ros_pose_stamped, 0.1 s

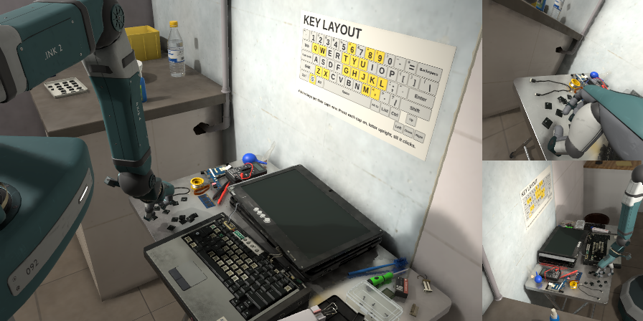R 118 526 25, -20 11 -97, 44 90 2, 15, tips 18 26 107, 17 68 108, 6 44 74. Base. Camera 387 -313 695, -4 86 -51, 100 5 0
pose: {position: {x: 0.1178, y: 0.5260, z: 0.0250}, orientation: {x: -0.221, y: -0.968, z: -0.034, w: 0.111}}
gripper: {position: 0.0150}
thumb: {thumb_x: 0.0176, thumb_y: 0.0256, thumb_z: 0.1066}
index: {index_x: 0.0172, index_y: 0.0677, index_z: 0.1076}
middle: {middle_x: 0.0061, middle_y: 0.0435, middle_z: 0.0745}
base: {forward: 0.0000, left: 0.0000, turn_left: 0.000}

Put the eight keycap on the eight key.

pose: {position: {x: 0.1127, y: 0.5289, z: 0.0188}, orientation: {x: -0.217, y: -0.969, z: -0.033, w: 0.112}}
gripper: {position: 0.0148}
thumb: {thumb_x: 0.0176, thumb_y: 0.0255, thumb_z: 0.1066}
index: {index_x: 0.0170, index_y: 0.0681, index_z: 0.1077}
middle: {middle_x: 0.0061, middle_y: 0.0435, middle_z: 0.0749}
